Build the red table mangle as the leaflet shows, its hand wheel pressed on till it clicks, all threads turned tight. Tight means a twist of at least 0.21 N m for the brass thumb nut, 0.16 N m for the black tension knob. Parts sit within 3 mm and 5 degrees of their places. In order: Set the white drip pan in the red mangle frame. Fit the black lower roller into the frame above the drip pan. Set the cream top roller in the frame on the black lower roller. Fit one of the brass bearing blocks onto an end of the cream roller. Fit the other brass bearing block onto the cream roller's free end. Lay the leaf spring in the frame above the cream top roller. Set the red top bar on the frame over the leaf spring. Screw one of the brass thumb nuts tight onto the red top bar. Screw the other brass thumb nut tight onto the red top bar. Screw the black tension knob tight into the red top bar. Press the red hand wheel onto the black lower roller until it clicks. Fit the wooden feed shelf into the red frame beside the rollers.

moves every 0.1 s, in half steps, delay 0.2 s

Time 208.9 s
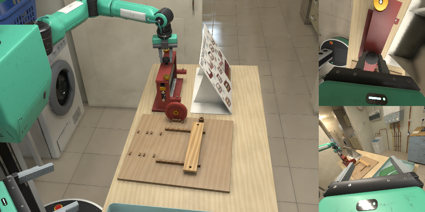C536 R442632367579516560559511420110e342696349 L498695603501600500599499484034e412633640

L496498499500614500500
L496498499500614500500
L496498499500614500500
L496498499500614500500
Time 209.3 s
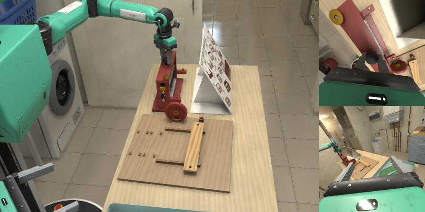C536 R442632367579516560559511420110e342696349 L498695603501600500555499416034e411634640

L496498501500614500500
L496498501500614500500e504496499
L496498501502614500500
L498498500502614500500
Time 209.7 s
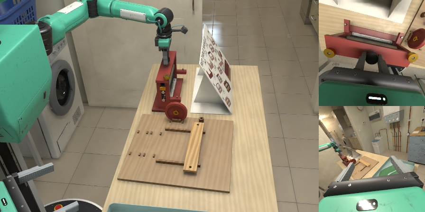C536 R442632367579516560559511420110e342696349 L498695603501600499476499403034e411634640

L498498500500614500500
L496498501500614500500
L496498501502616500500
L498498500502614500500
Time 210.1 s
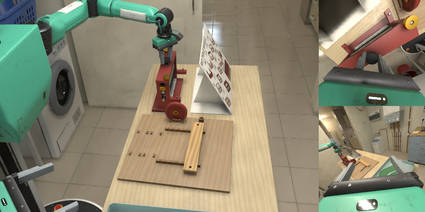C536 R442632367579516560559511420110e342696349 L498695603500600499413500451034e411634640

L498498500500614500500e502492502
L498498500500614498500
L498498500500614498500
L498498500500614500500
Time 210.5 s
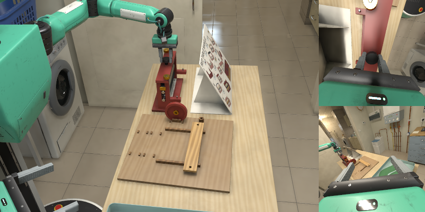C536 R442632367579516560559511420110e342696349 L498695603500600499405500532034e412634640

L498498500500614498500
L498498500500614498500
L498498500500608500500
L498498500500584500500
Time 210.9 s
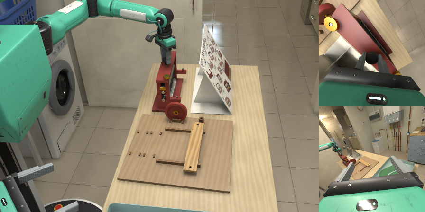C536 R442632367579516560559511420110e342696349 L498695603500600500459501591034e412633640

L498498500500554498512
L498498500500512498500
L498498498500474500500
L498498498500432500500
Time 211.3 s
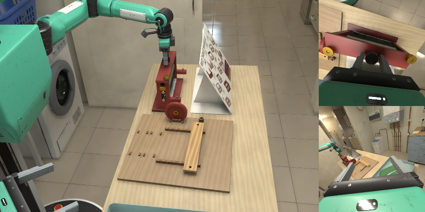C536 R442632367579516560559511420110e342696349 L498695603501600499510500599046e411634640

L498498500500402500500
L496498501500390500500
L498498500500388500500e506496499
L498498500500388500500
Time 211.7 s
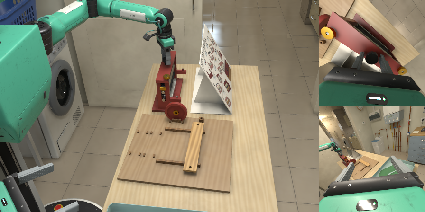C536 R442632367579516560559511420110e342696349 L498695603501600500459500591046e411634640

L498498500500388498500
L496500499500386498500
L498498498498386500500
L498498500498388500500
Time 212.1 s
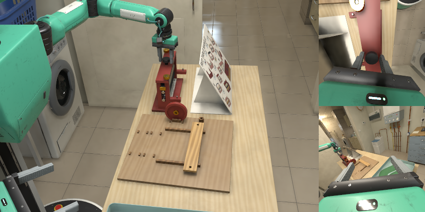C536 R442632367579516560559511420110e342696349 L497695603501600500405501532046e411634640

L498498500500388500500
L498498500500388500500
L498498498500388500500e502492502
L498498500500388500500
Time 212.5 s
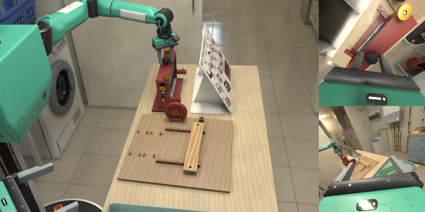C536 R442632367579516560559511420110e342696349 L497695603500600500412500453046e411634640

L498496500500388498500
L498498500500388500500
L498498500500388500500
L498498498500388500500
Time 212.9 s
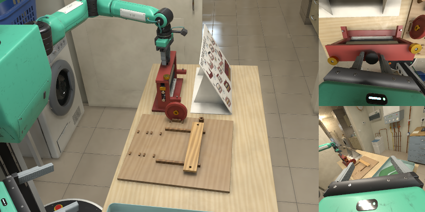C536 R442632367579516560559511420110e342696349 L497695603501600499473500404046e411633640

L498498498500388500500
L498498500500388500500
L498498500500388500500
L498498500500386500500
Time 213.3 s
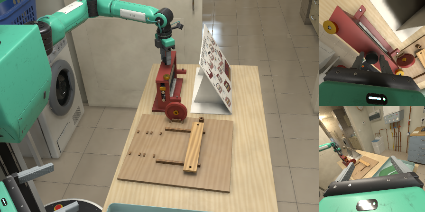C536 R442632367579516560559511420110e342696349 L497695603501600499552499415046e411634640

L498498500500388500500
L498498500500388500500e506494499
L498498498500388500500
L498498500500388500500
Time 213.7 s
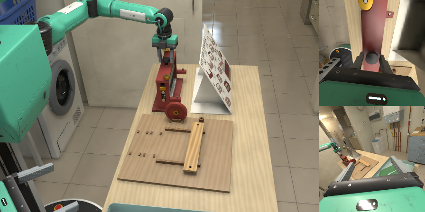C536 R442632367579516560559511420110e342696349 L498695603501600499598499479046e411634640

L498500500500392500500
L498498500500416500500
L498498498500444500500
L498498498500472500500
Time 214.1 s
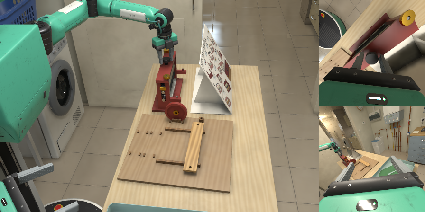C536 R442632367579516560559511420110e342696349 L498695603501600500584500554046e411634640

hold
hold
L498498500500518500478
L498498500500538500500
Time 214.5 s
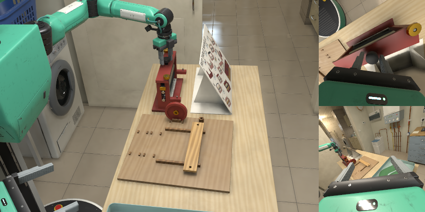C536 R442632367579516560559511420110e342696349 L498695602501600500573500569046e412634640

L498498500500570500500
L496498501500598500500
L496498501500610500500
L496498501500614500500
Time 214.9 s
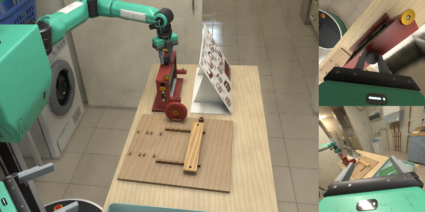C536 R442632367579516560559511420110e342696349 L498695603500600500593500538035e412634640

L496498501500614500500e502492502
L498498500500614500500
L498498500500614500500
L498498500500614500500
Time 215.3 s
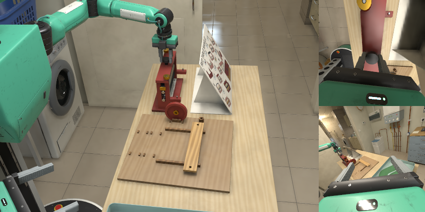C536 R442632367579516560559511420110e342696349 L498695603501600500591499458035e411634640

L498498500500614500500
L498498500500614500500
L498498500500614500500
L498498500500614500500
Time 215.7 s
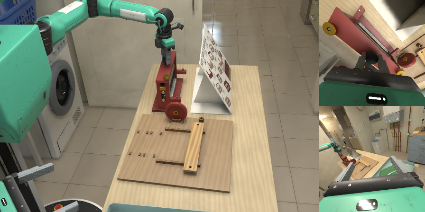C536 R442632367579516560559511420110e342696349 L498695603500600499521499402035e412634640

L498498500500614500500
L498498500500614498500
L498498500500614498500
L498498500502614500500e504496499
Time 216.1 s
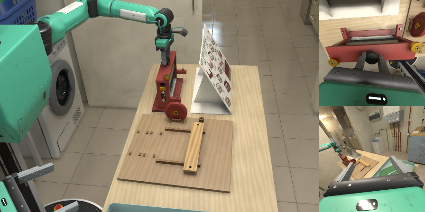C536 R442632367579516560559511420110e342696349 L498695603500600499451500413035e412634640

L498498500502612500500
L498498500500614500500
L498498498500614500500
L498498498500614500500
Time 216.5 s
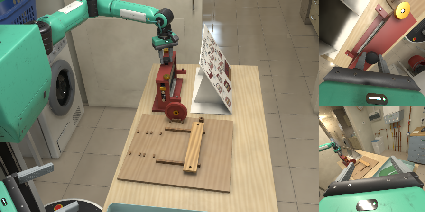C536 R442632367579516560559511420110e342696349 L498695603500600500403500477035e412634640

L498498498500614500500
L498498498500614498500
L496498499500614500500e502492502
L496498499500614500500
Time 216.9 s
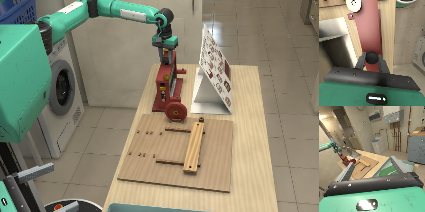C536 R442632367579516560559511420110e342696349 L498695603500600500417501556035e412634640

L496498499500614500500
L498498498500610500500
L498498498500586500500
L496498501500552500511
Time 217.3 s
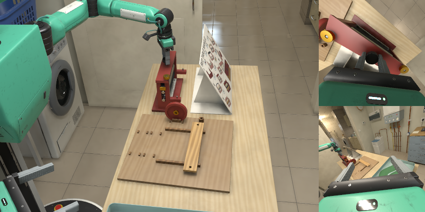C536 R442632367579516560559511420110e342696349 L498695603500600500484500599035e412633640

L496498501500510500500
L498498500500474500500
L498498498500434498500
L498498500500406498500
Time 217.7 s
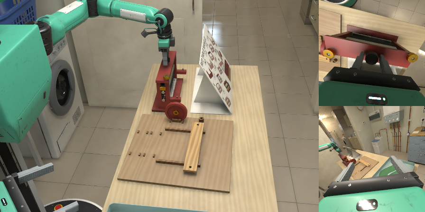C536 R442632367579516560559511420110e342696349 L497695603500600500511500599046e411633640

L498498500500392500500
L498498500500390500500
L498498498500390500500
L498498500500390500500
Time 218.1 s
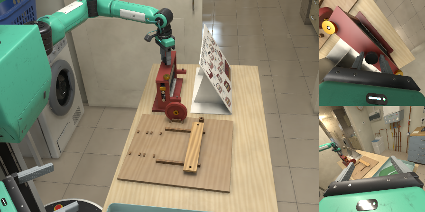C536 R442632367579516560559511420110e342696349 L497695603501600500447501585046e411634640

L498498500498390500500e502492502
L498498500500390498500
L498496500500390498500
L498498498500390500500
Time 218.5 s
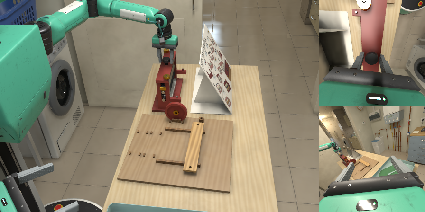C536 R442632367579516560559511420110e342696349 L497695603500600499402500522046e412634640

L498498500500390500500
L498498500500390500500
L498500500500390500500
L498498500500390498500
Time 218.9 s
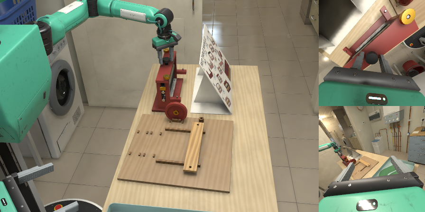C536 R442632367579516560559511420110e342696349 L498695603500600500416500445046e412634640

L498498498500390498500
L496498501500390500500
L498498500500392500500
L498498500500390500500e506494499
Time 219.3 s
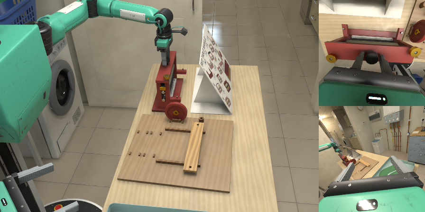C536 R442632367579516560559511420110e342696349 L497695603501600500481500402046e411634640

L498498498500390500500
L498496498500390498500
L498498500500390500500
L498498500500392500500
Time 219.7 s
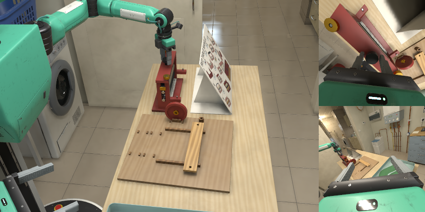C536 R442632367579516560559511420110e342696349 L497695603501600500557500418046e412633640

L498500500500390500500
L498500500500394500500
L498498500500418500500
L498496498500446500500
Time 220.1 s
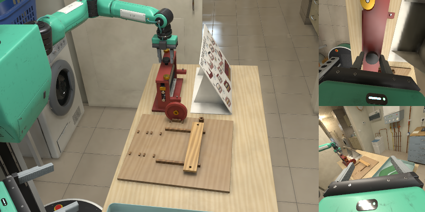C536 R442632367579516560559511420110e342696349 L497695603501600500598499482046e411634640

L498498498500472500500
hold
L498498500
hold
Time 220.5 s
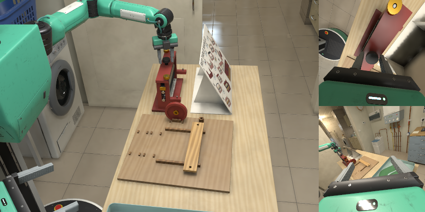C536 R442632367579516560559511420110e342696349 L498695603500600500599500517046e412634640

L498498500500504498478
L498498500500518498500
L496498501500536500500
L496498501500566500500
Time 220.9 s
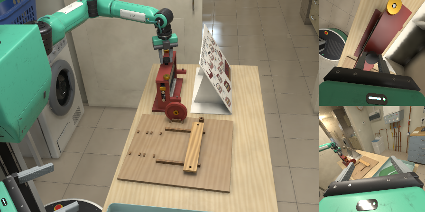C536 R442632367579516560559511420110e342696349 L498695603501600500599499515034e411634640

L496498501500592500500
L496498501500606500500e506496499
L498498500500608500500
L498498500500608500500
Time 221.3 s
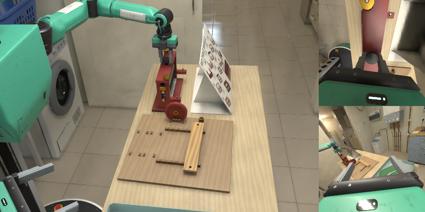C536 R442632367579516560559511420110e342696349 L498695603501600499593499463034e411634640

L498498500502608500500
L498498500502608500500
L498498500500610500500
L498498500500610500500
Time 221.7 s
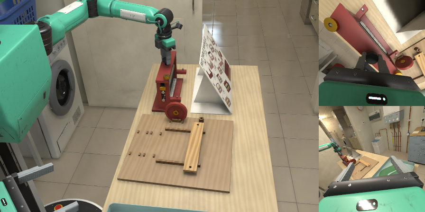C536 R442632367579516560559511420110e342696349 L498695603501600499540499408034e411634640

L498498500502608500500e504496499
L498498500502608500500
L498498500502608500500
L498498500502608500500
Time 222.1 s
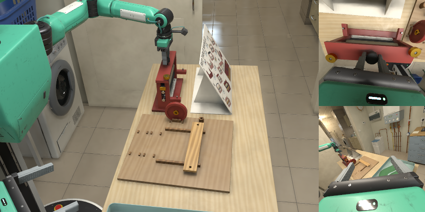C536 R442632367579516560559511420110e342696349 L498695603500600499463500407034e411634640

L498498500500604500500
L498498500500592498500
L498498498500578498500
L498498498502560500500
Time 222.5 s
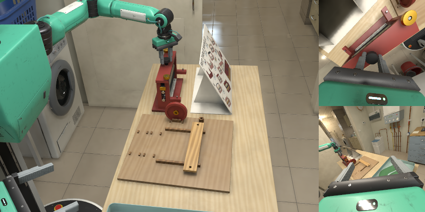C536 R442632367579516560559511420110e342696349 L498695603500600499406500465034e411634640

L498498498500550498500
L498498498500546498500
L498498498500544498500
L498498498500496500500
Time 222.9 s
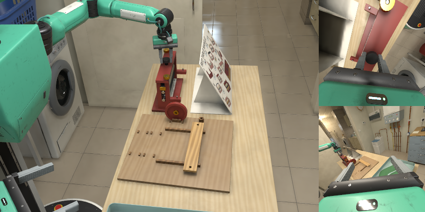C536 R442632367579516560559511420110e342696349 L498695603500600499400500503034e412634640

hold
hold
hold
hold
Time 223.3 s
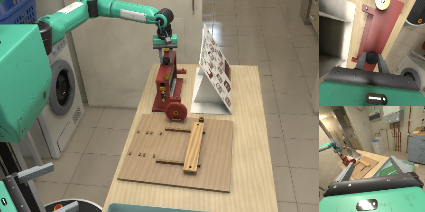C536 R442632367579516560559511420110e342696349 L498695603500600499400500503034e412634640

L498496498500498500512
hold
L498496500
hold
hold
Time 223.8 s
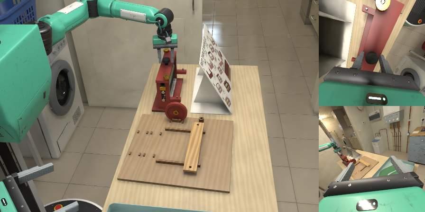C536 R442632367579516560559511420110e342696349 L498695602500600499400500502046e412634640

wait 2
L498480500
L497464496500500500505
L500452486498500500500
L501454469496502501516
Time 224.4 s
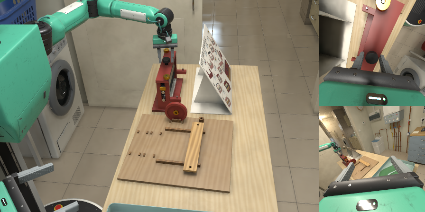C536 R442632367579516560559511420110e342696349 L498694603500600499400500502046e412634640

L507472440492506501500
L511494413490510502517
L514506397488512502500
L516506390486512502518
